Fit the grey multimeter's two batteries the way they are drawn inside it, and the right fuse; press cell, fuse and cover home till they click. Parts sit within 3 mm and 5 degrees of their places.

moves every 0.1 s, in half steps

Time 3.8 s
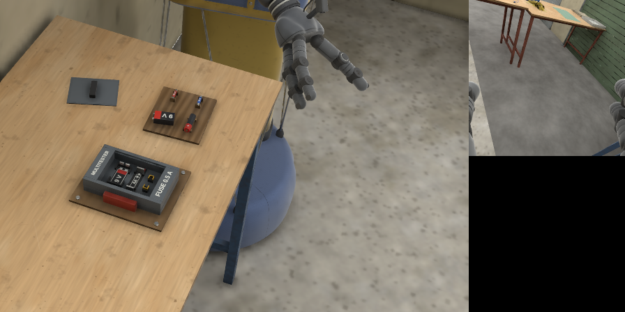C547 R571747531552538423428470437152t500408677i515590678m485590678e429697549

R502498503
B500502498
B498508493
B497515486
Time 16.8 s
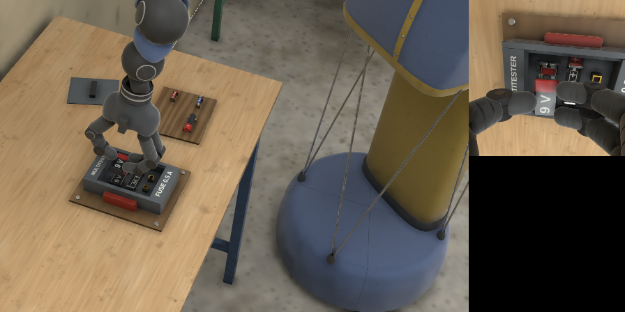C547 R472795514486599496595512470018t500478659i515519660m485519660e487679623

R498512501
hold
R503498500
hold
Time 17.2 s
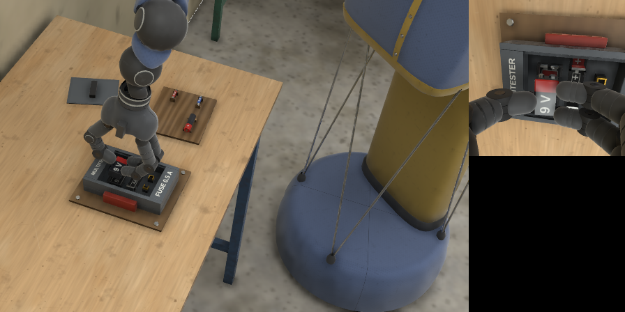C547 R472797514486599496594512469018t500478659i515519660m485519660e487679621

R504500499501500502500
R504504499502500503500
R503510500501500504500
R503512500
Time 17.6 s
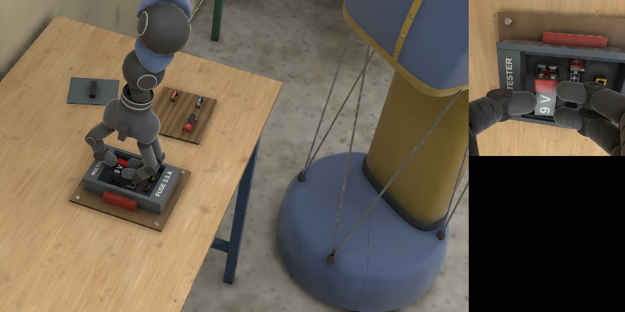C547 R472798514484599497594514470018t500478659i515519660m485519660e488679620

R502510503
R505504504501500502500
R507498502
R507498500505500496500
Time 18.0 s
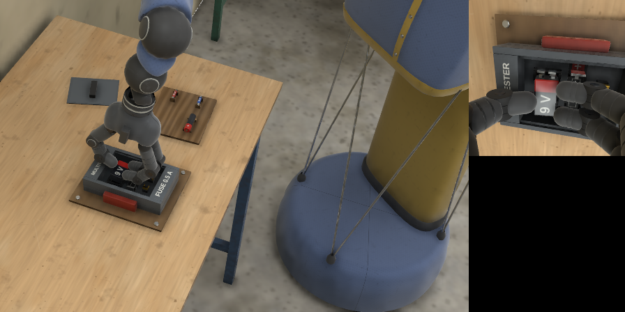C547 R472800515483599497594515469018t500478659i515519660m485519660e488680620

R503500498507500492500t500506497i500496499m500497499
R502502496508502491500
R502502499506502491500
R503502498502500493500
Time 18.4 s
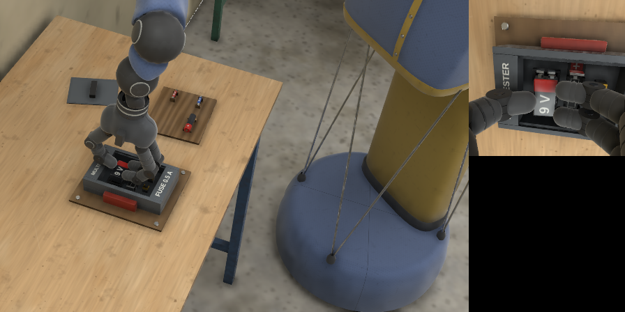C547 R472800515490599502595511469018t500477659i515518660m485518660e489681617

hold
hold
R503498500
hold
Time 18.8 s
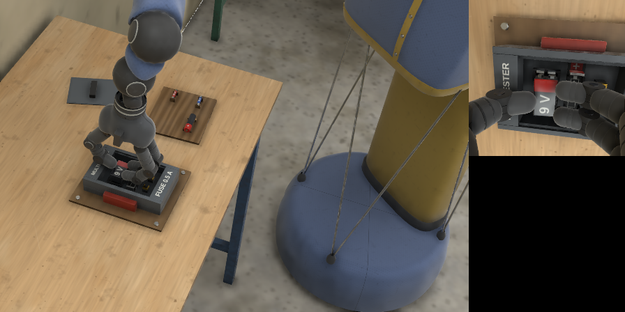C547 R472800515491600502595509470018t500477659i515518660m485518660e489682617

hold
hold
R503496500
hold
hold
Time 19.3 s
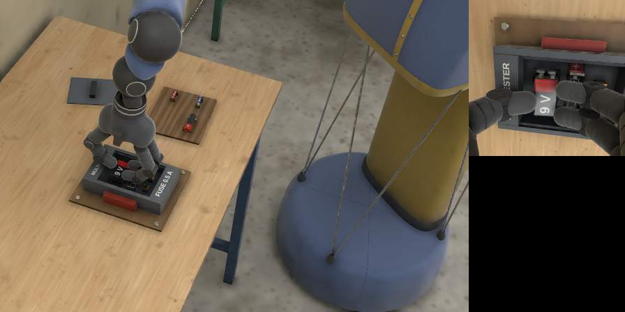C547 R472800515491600502595509470018t500478659i515518661m485519660e489682617

hold
Rt500506496i500497498
Rt500503498i500498499m500499499
Rt500499500i500500499m500500499
Rt500498500i500501500m500501500
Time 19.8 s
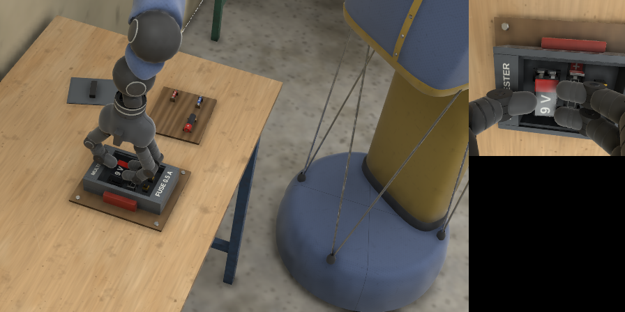C547 R472800515491600502595509470018t500478659i515519661m485519660e489682617

Rt500496500i500503500m500503500
Rt500496500i500504500m500504500
Rt500498500i500504500
Rt500501500m500502500
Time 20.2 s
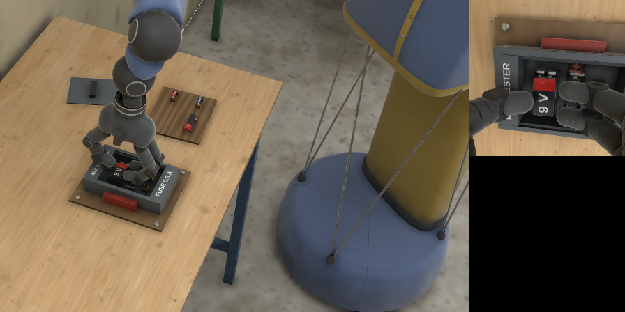C547 R472800515491600502595509470026t500474659i515522661m485522660e489682617

hold
hold
R503494498e509492488
R512492496502500499500e514484485
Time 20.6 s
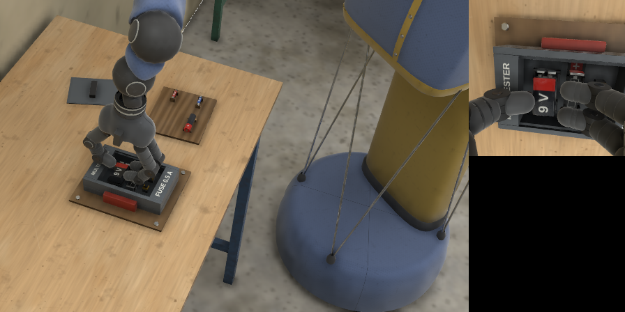C547 R472800514491600503595509470025t500476659i515523661m485523660e490680616

R522490493499500496500e510488487
R526496491498500494500e506498491
R522502493499500496500
R516506495500498497500
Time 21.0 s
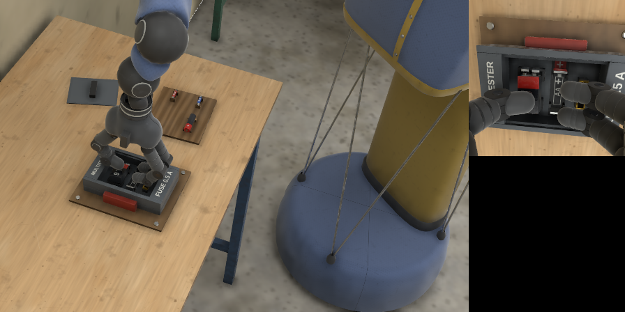C547 R477800513494600502595506470025t500476659i515523661m485523660e491678615

R508508497
R503508498
R503510500
R504514499
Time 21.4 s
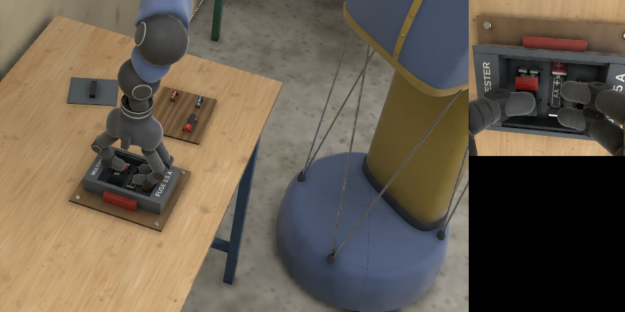C547 R477801513494600502595506470024t500477657i515523661m485523660e491679615

R504518499
R503520498t500498503
R505522496500500497500
R505522496t500497506
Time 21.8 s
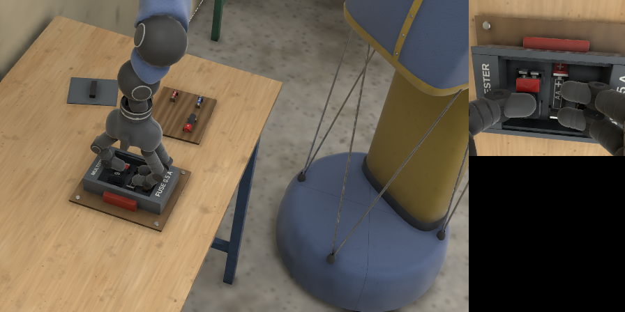C547 R476802513494600502595506469023t500477654i515523661m485523660e491680615

Rt500496507
Rt500496509
Rt500495509
Rt500494510
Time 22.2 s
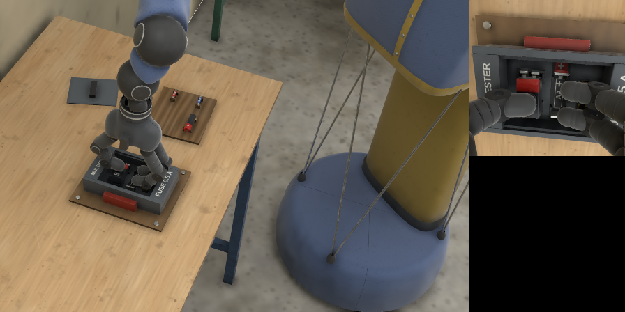C547 R476801513494600501595506469023t500478654i515523661m485523660e491680615

Rt500494511
Rt500494511
R509516498t500493511
R509510498t500492511
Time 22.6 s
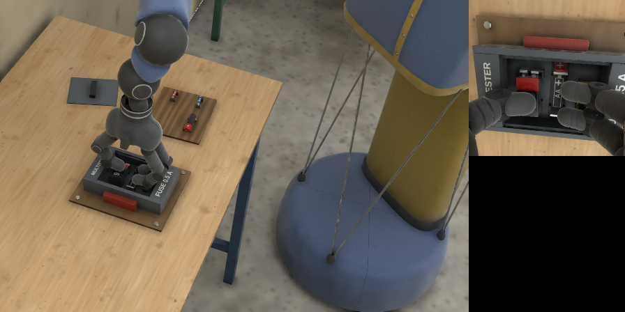C547 R476801513494600501595506469023t500477657i515523661m485523660e491680615

R508504497
R506498498t500492509
R504500492t500493508
R501504482
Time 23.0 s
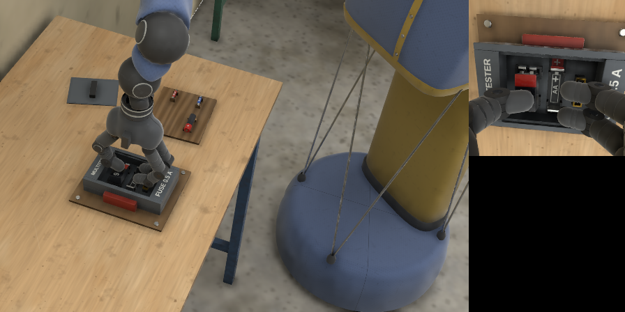C547 R477799512495600502595506470026t500474662i515523661m485523660e491679614

R501510482t500495504
R503516490500500500500
R504522499t500496502
R503524500
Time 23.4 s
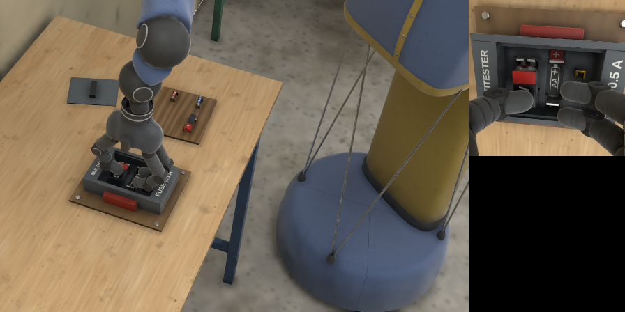C547 R477799510493600502595507470027t500474661i515523661m485523660e492679612

R503526500t500497502
R504528502t500497503
R506530501
R506530501
